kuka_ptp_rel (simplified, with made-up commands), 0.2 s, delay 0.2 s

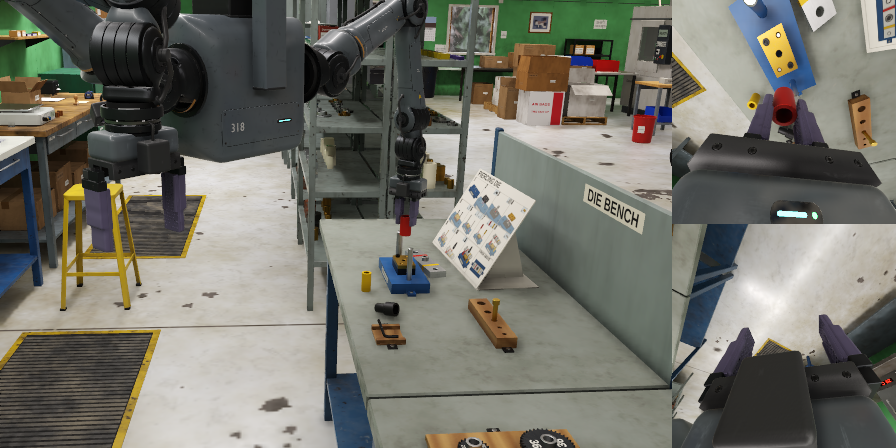R joints 2 127 -6 115 -70 32 118, 353 -497 480, 0 0 -100, 0 -100 0, 94. L joints -6 121 -78 121 -4 0 14, 86 580 198, 0 0 -100, 99 13 0, 31. Torso joints 626. Base. Camera 1008 -969 730, -58 76 -29, 79 61 3

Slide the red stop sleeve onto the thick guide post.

L: PTP_REL {A1 0.36, A2 -1.86, A3 -4.74, A4 -6.35, A5 3.57, A6 4.37, A7 0.21}
L: GRIP(0.1)
